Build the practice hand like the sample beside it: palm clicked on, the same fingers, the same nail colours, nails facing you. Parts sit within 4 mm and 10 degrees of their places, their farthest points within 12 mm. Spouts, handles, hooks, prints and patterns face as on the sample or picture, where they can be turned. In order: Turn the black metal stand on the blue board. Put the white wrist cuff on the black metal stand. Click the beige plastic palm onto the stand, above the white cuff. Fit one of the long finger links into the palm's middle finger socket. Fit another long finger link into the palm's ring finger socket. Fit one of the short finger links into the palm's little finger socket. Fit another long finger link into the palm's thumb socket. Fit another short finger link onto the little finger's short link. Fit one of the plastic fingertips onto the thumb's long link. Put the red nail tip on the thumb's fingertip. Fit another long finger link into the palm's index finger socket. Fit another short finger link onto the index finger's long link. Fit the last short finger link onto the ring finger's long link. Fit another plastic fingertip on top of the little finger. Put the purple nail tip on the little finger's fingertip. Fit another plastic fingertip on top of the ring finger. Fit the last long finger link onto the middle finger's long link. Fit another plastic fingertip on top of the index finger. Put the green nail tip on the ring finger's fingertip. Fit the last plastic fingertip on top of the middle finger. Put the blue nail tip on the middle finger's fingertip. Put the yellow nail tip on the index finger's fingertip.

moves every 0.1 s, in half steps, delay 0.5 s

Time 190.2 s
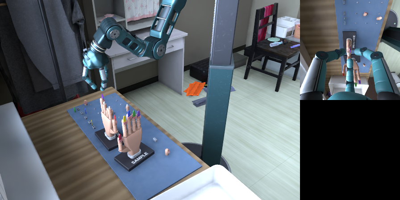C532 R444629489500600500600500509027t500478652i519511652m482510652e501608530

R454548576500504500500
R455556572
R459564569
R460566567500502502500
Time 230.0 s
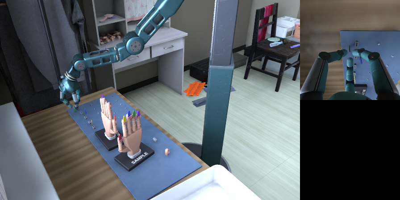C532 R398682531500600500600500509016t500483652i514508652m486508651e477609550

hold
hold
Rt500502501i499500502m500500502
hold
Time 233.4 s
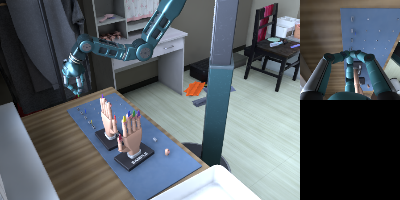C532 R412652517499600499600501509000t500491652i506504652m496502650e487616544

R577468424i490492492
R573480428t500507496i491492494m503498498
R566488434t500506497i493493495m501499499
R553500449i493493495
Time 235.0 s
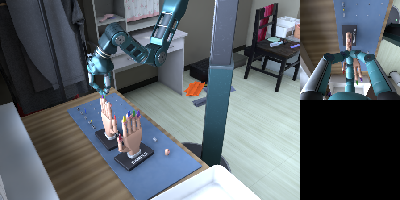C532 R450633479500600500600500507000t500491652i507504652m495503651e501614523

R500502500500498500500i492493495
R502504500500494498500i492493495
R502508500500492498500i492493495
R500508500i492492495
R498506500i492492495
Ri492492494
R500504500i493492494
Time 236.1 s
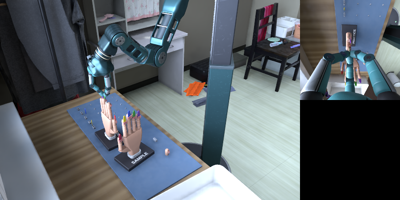C532 R450634479501600500599499511000t500491652i506504652m495503651e501615523

Ri492492493m502498498
Ri492492494m502498499
Rt501508496i491491494m503498499
Rt501508496i491491494
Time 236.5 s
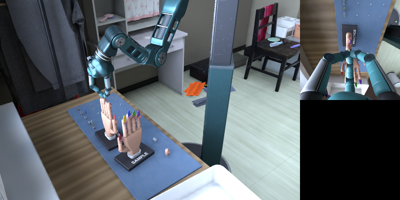C532 R450635479500600500599500511000t500491652i506504652m495503651e502615524

Rt501508496i490490493m504497498
Rt501508496i490490493
R500504500t501508496i491491493m502498498
R500510500t501509495i490490492m504497497
R498514502t501510495i488489491m506496496
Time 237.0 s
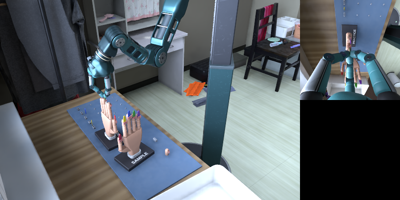C532 R450636479500600500599500511000t500491652i506504652m496503651e502615524

R498516502t501511494i487488490m507495495
R498514502t501512494i487488490m508495495
Rt501511494i487488490m507495495
Rt501511494i487488490
Rt501511494i487488490m507495496
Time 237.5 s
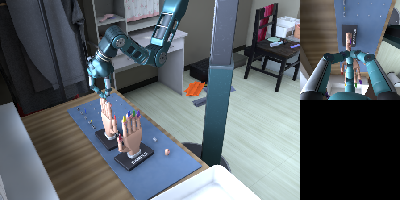C532 R450636479500600500599500511000t500492652i506504651m496502651e502615524

Rt501511494i487488490m507495496
R498506502t500506497i493494495m503498498
R498502502t500500501i499500500m500500499
R498500500t500499500i501500500m499500500
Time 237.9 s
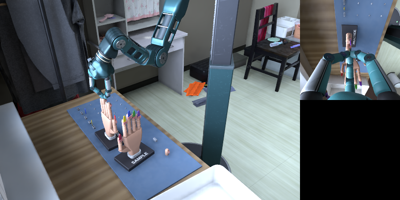C532 R450637480500600500599500511000t500492651i506503651m496502650e502616525

Rt500499500i501501500m499501500
Rt500498499i501501499m498501500
Rt500497500i502501500m497501500
R500488500t500490500i509505500m491505501
R500468500t500489501i511507501m489507502
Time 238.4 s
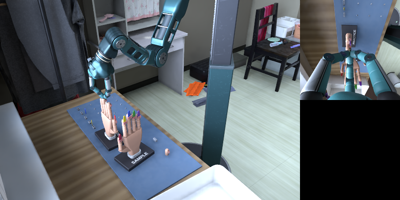C532 R450637480500600500599500511000t500491652i507504652m496503650e502616525

R512454500498504500500t500493501i508505501m490506502
R535452499498508500500t500497500
R563466500493516504500
R592492500482524510500
R608516501474528511500
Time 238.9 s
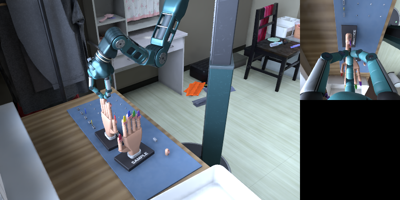C532 R450636480501600500599499511008t500486652i511506652m492505650e502615524

R609528497469528508500
R602542488472526502500m499500500
R591554476476526494500
R579566466484526489500
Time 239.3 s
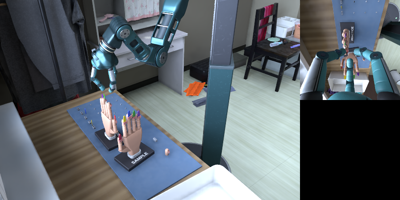C532 R457627480499600497600501505026t500478652i518511652m482510652e504615522

R569574458489526484500
R562580451492526481500
R555582448494526481500
R551582447498526482500
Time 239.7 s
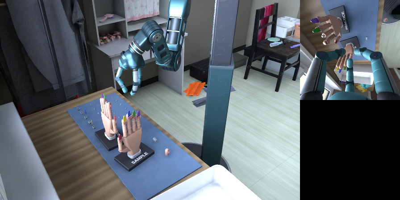C532 R480633478490597477598506484027t500478652i518511652m482511652e521625531

R547582448504526481500
R543578449511526482500
R537572452519522484500
R529558462524518487500
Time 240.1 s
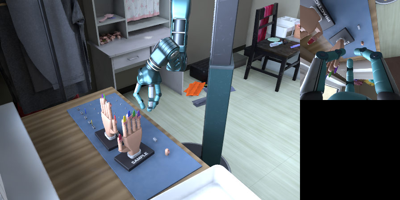C532 R496648469494595469593494464027t500478652i518511652m481511653e528628535

R518540476524512489500
R510528488519506492500
R505524493513504495500
R504520497508502498500
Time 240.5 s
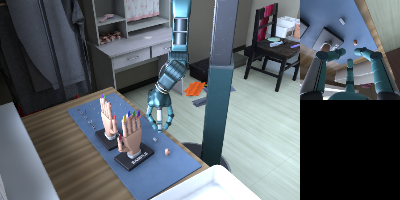C532 R506666458501596473583484446027t500478652i518511652m481511653e530624527

R502514500504500499500
hold
R500502500
hold
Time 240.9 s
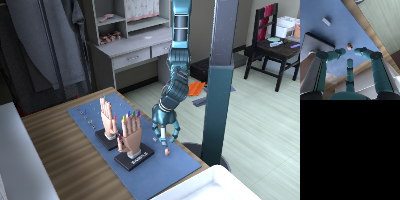C532 R511676452507599489576488436027t500478652i518511652m481511653e529615512

hold
hold
hold
R500514500500502500500
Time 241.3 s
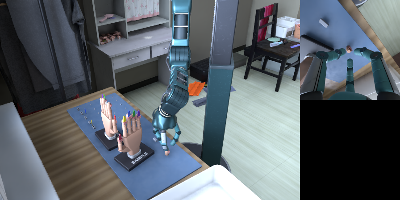C532 R512680451508599493575490435027t500478652i518511652m481511653e528612509

R500526498
R500530498
R500526500
R500520500
R500514500
hold
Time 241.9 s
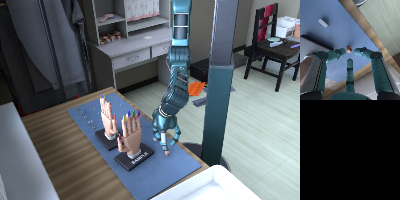C532 R512681451508599493575489435027t500478652i518511652m481511653e528612509

hold
hold
hold
hold
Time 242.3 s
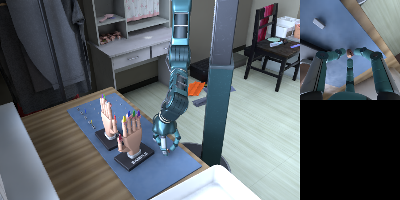C532 R512686451508599493575489434027t500478652i518511652m481511653e528610507

Rt500504500i496498500m504497500
hold
Rt500504500i496497500m505497500
Rt500504500i495497500m505497500
Rt500504500m505497500
Rt500504501i495497500m505497500
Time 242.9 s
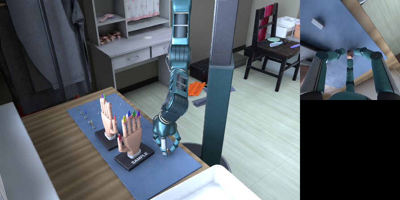C532 R512687451508599493575489434027t500478652i518511652m481511653e528610507

Rt500501499i497498498m503498498
Rt500505497i492495495m508495495
Rt500509494i487492491m513492491
Rt500510495i486492492m514492492
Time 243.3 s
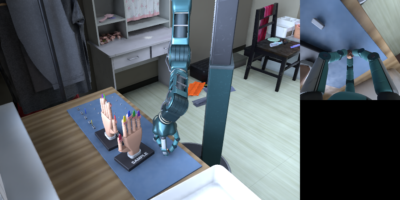C532 R512687451508599493575489434015t500484652i513508653m487508653e528610507

hold
hold
R500480500t500515492i481489487m520488486
R498462500498500500500t500520489i475485482m526485481
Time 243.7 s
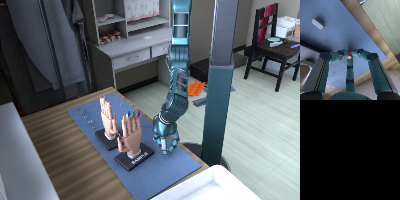C532 R512687451508599493575489434012t500485652i512507652m488507653e528610507

R497456505492500502500t500520488i474485481m526485480
R494456511484498503500
R485456519477498507500
R479454527469496510500
R471444538468494513500
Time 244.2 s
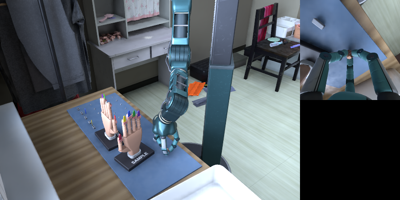C532 R512686451508599493575489434011t500485651i511507652m489506652e528610507

R463430548471492516500
R455422552475492519500
R451418552482492520500
R447418551487494519500
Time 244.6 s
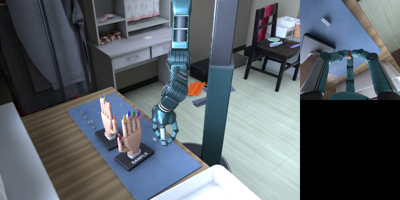C532 R510676453505598482576485437010t500486651i511506652m489506652e529619517

R441420551494494520500
R431426544500494520500
R421430534505494517500
R409440522515494513500
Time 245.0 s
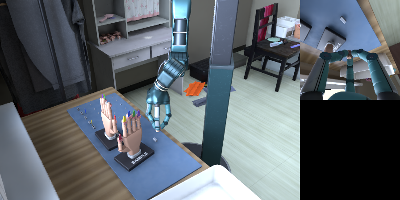C532 R502661462496592461581480445010t500486651i511506652m489506652e530628535

R401454514524494507500
R392468501531494500500
R393480493535494493500
R413488491536494485500
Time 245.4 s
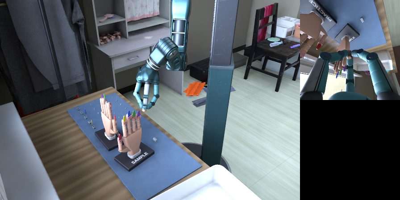C532 R489644472485588455586489450010t500486651i511506652m489506652e528630541

R438494494535496479500
R463504497527498480500
R481512498519498484500
R494512499512500489500
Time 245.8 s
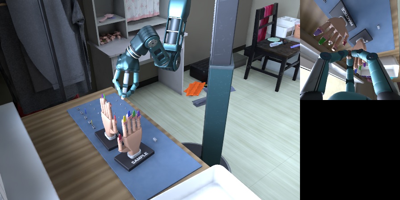C532 R468633476482593469589501454010t500486651i511506652m489506652e516624530

R498508498507500495500
hold
hold
hold
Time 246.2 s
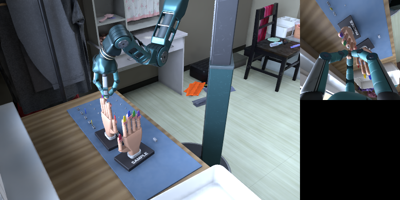C532 R453633475497600493590500457010t500486651i511506652m489506652e502611518

hold
hold
R500506502
R499510504500500502500
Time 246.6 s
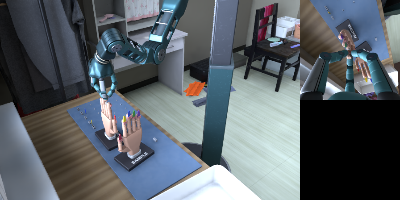C532 R452635475503600499590497457010t500486651i511506652m489506652e500608516

R498512502
R500510500
R500514500
R500518500i475485482m525484481
R500514502i475485482m525484481
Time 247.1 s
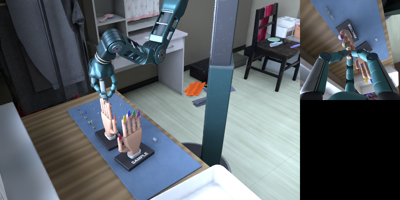C532 R452635476502600499590498457010t500486651i511506652m489506652e500608516

Ri475485482m525484481
Ri475485482m525484481
Ri475485482m525484481
Ri475485482m525484481
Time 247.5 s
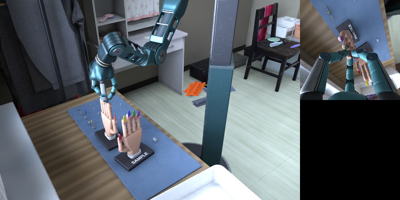C532 R452638476501600499590498457010t500486651i511506652m489506652e501610517

Ri475485482m525484481
Ri475485482m525484481
Ri476485482m525484481
Ri476485482m525484481
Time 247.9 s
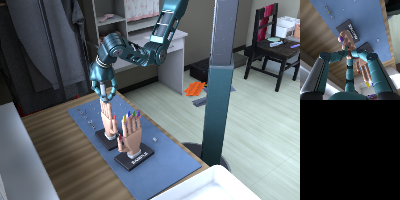C532 R452639476501600499590499457010t500486651i511506652m489506652e501610517

R502514500i476485482m525484481
R502520500i476485482m525484481
R502524500i475485482m525484481
R502522500i476485482m525484481
R502522500i476485482m525484481
R502522500502500498500i475485481
hold
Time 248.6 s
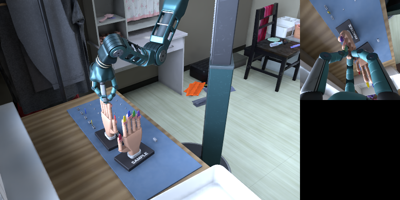C532 R452639476501600499590499457010t500486651i511506652m489506652e501610517

hold
hold
R502510500t500510495i486492492m514492492
R502498500t500501500i499500500m501500500
R500498500t500499500i501500500m499500500
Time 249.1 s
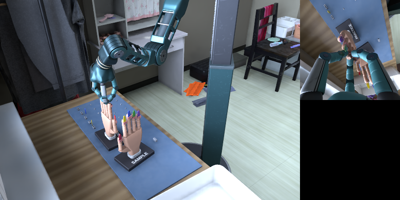C532 R452640476500600498590499457009t500486651i511506651m489506651e502610517

R500496500500500500500t500499500i501500500m499500500
R502480502496500503500t500499499i501500499m499500499
R501460504493500507500
R491448514492498510500t500500499
R478450531493494507500t500499501i502501501m497502501
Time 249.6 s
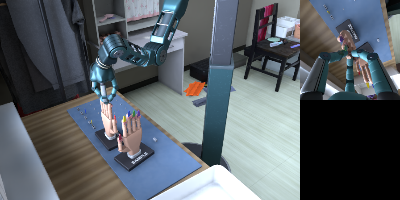C532 R452640475501600499590498457012t500484652i512507652m488507652e502610517

R458474553502490498500i503502501
R441502571510488490500t500499501i503502501m497502501
R434522578511486492500t500499501
R438534580505486497500
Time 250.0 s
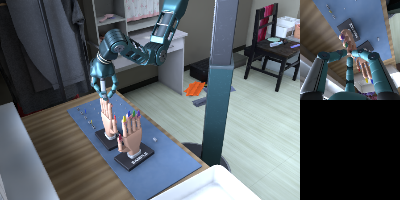C532 R452634476498600496590500457014t500483651i513507651m487507651e502610517

R443544574502486500500
R447554570500486502500
R450562565500486502500
R453570562500486502500
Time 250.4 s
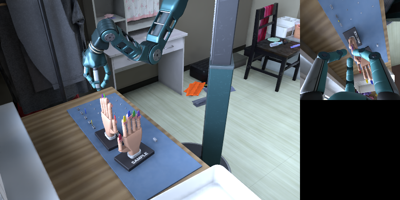C532 R442630488500600498593499464020t500482652i516509652m484509652e496610522

R456578558500486502500
R458580553500486502500
R459580551500486502500
R463580550498486502500
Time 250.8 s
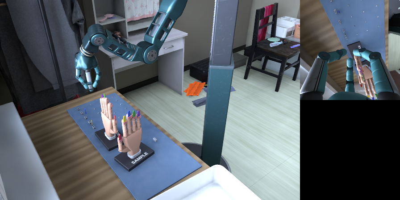C532 R430641504501600500597499475021t500481653i516509652m484509652e492615533

R466574545498488502500
R471566538500490502500
R479554527500492502500
R487542517
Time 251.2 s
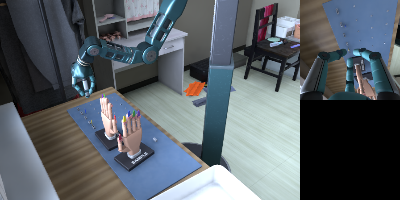C532 R419659518501600500599499486021t500481653i516509652m484509652e493619544

R494528509500498502500
R498516502
R500508500
hold
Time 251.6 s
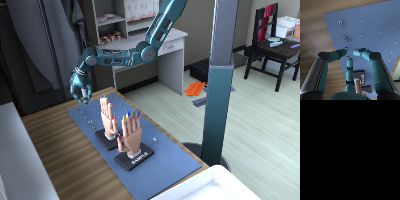C532 R414673526501600500600499494021t500481653i516509652m484509652e492620548

hold
hold
hold
R500512500t500501500i499500500m501500500
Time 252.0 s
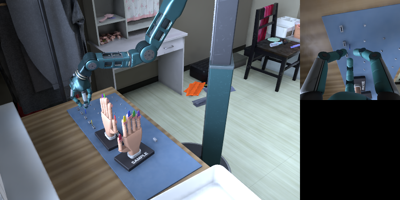C532 R412678528500600500600500495021t500481653i516509652m484509652e492620550

R500524498500502498500t500504498i496498498m504498498
R498528498t500502500i499499500m501499500
R500524500t500501500
R500518500t500502499i498499499m502499499
R500512500t500499500i501500500m499500500
